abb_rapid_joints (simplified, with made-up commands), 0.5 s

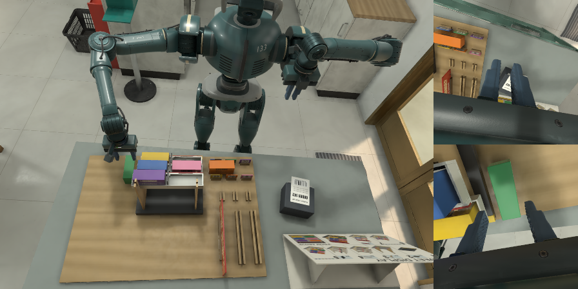R joints 108 68 -120 91 -83 76 16, 460 -422 141, 0 0 -100, 9 -100 0, 52. L joints 132 49 -94 122 -51 99 -100, 300 168 385, -1 -1 -100, -8 100 -1, 16. Torso joints 494. Base. Camera 984 -133 1086, -54 5 -84, -3 100 9
T_ROB_R: MoveAbsJ [107.6,67.7,-120.4,91.4,-83.4,75.7,15.7], v10, fine, tool0;
T_ROB_R: g_MoveTo 52.3;
T_ROB_L: MoveAbsJ [132.3,49.3,-93.6,122.4,-50.8,98.6,-99.8], v10, fine, tool0;
T_ROB_L: g_MoveTo 15.7;
Set_torso [493.7];
Set_base [0.0,0.0,0.0];

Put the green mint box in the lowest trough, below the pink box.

T_ROB_R: MoveAbsJ [98.8,65.4,-121.5,88.5,-85.3,66.4,15.7], v150, fine, tool0;
T_ROB_L: MoveAbsJ [132.3,49.3,-93.5,122.4,-50.8,98.6,-99.8], v10, fine, tool0;
